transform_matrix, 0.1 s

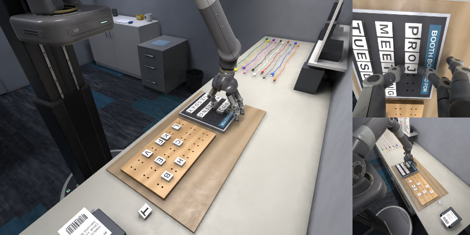R 592 308 829, 0 0 -100, 99 -17 0, 29, tips 0 -27 176, 30 95 176, 0 25 178, -30 94 176. Camera 755 -492 1373, -36 71 -60, 90 44 -2
matrix: 0.167 0.986 0.000 0.592 0.986 -0.167 -0.001 0.308 -0.001 0.000 -1.000 0.829; gripper: 0.029; thumb: 0.000 -0.027 0.176; index: 0.030 0.095 0.176; middle: 0.000 0.025 0.178; ring: -0.030 0.094 0.176

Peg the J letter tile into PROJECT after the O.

matrix: 0.167 0.986 0.002 0.592 0.986 -0.167 -0.001 0.308 -0.001 0.002 -1.000 0.828; gripper: 0.014; thumb: 0.000 -0.023 0.175; middle: 0.000 0.020 0.177
